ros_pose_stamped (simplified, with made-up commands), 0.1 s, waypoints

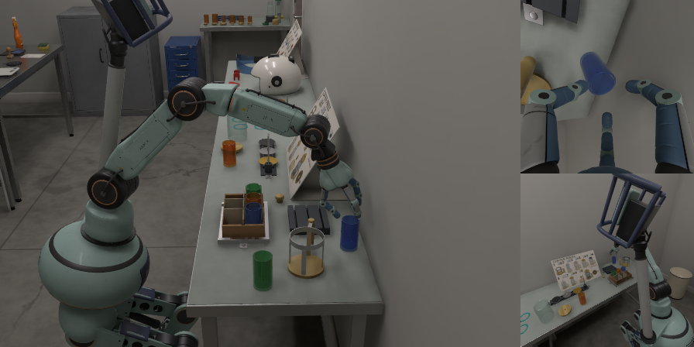R 647 -189 129, 40 -11 -91, 87 -25 42, 62, tips 0 -40 146, 34 19 146, -34 19 146. Base. Camera 291 -1430 878, 8 89 -45, 100 -9 -1
pose: {position: {x: 0.6469, y: -0.1892, z: 0.1290}, orientation: {x: 0.779, y: 0.589, z: 0.129, w: 0.171}}
gripper: {position: 0.0624}
thumb: {thumb_x: 0.0000, thumb_y: -0.0396, thumb_z: 0.1462}
index: {index_x: 0.0338, index_y: 0.0194, index_z: 0.1463}
middle: {middle_x: -0.0340, middle_y: 0.0193, middle_z: 0.1460}
base: {forward: 0.0000, left: 0.0000, turn_left: 0.000}

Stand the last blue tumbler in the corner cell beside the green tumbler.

pose: {position: {x: 0.6454, y: -0.1859, z: 0.1051}, orientation: {x: 0.781, y: 0.588, z: 0.126, w: 0.170}}
gripper: {position: 0.0612}
thumb: {thumb_x: 0.0000, thumb_y: -0.0393, thumb_z: 0.1462}
index: {index_x: 0.0338, index_y: 0.0195, index_z: 0.1462}
middle: {middle_x: -0.0336, middle_y: 0.0190, middle_z: 0.1460}
base: {forward: 0.0002, left: -0.0003, turn_left: 0.000}
